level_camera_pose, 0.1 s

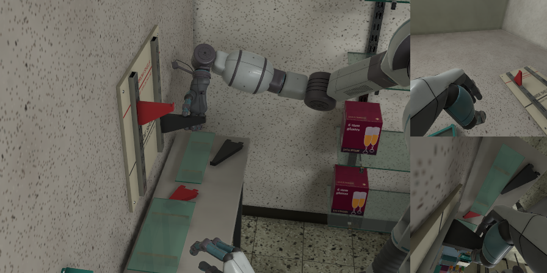R -65 1012 1589, -26 7 -96, 22 98 1, 34, tips 21 27 153, 29 83 155, 6 80 154. L -9 954 902, -75 25 61, 19 97 -16, 31, tips 22 -32 153, 30 -83 155, 6 -84 154. Base. Camera 1256, 0 56 83, 100 0 0
R484753647474507404522598501034t500500500i500500500m500500500 L498738475425525561519597484031t500500500i500500500m500500500 B500500500

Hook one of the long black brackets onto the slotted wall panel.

R483754647473507404522598501019t503529493i500480494m501490497
